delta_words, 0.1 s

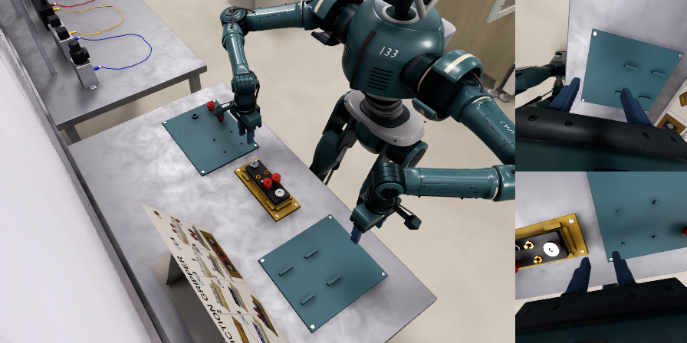R -36 938 895, 1 100 -1, -56 1 83, 37. L 273 868 502, 0 100 0, -82 0 -57, 69. Base. Camera 1035, 0 78 62, 100 0 0

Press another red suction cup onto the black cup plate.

R left 31 down 6 away 50 tipaway 1 open 3 L tipaway 0 B500500500
